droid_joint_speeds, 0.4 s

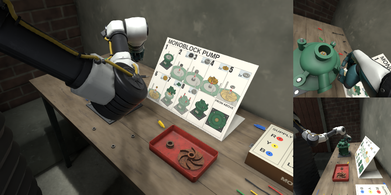R joints 7 46 95 45 -63 9, 483 -460 192, 1 8 -100, 100 -6 1, 1, tips 18 35 105, 18 59 107, 6 43 67, -10 40 60, -21 40 55. Torso joints 443. Base. Camera -315 -438 592, 82 -9 -57, -12 -99 -1

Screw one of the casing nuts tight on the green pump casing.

[0.33, -0.70, -0.10, -1.62, -0.90, 1.67, 1.00, 0.000, 0.004, 0.002, 0.002, -0.006, 0.000, 0.000, 0.000, -0.007, 0.001, 0.002, -0.004, -0.002, 0.003, -0.007, 0.000, 0.000, 0.000, 0.000]
